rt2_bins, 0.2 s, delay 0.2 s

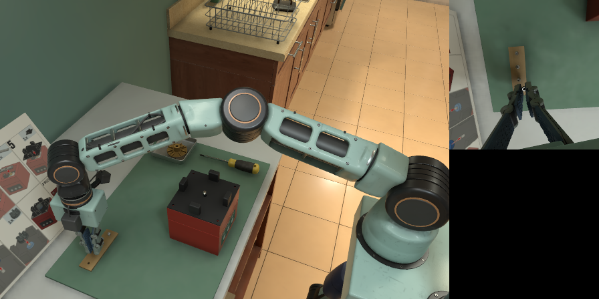R 670 203 71, 1 0 -100, -98 -20 -1, 8. Base. Camera 223 575 855, 24 -70 -67, -93 -36 5

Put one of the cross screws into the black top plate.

0 108 94 154 129 129 190 255 128 128 128
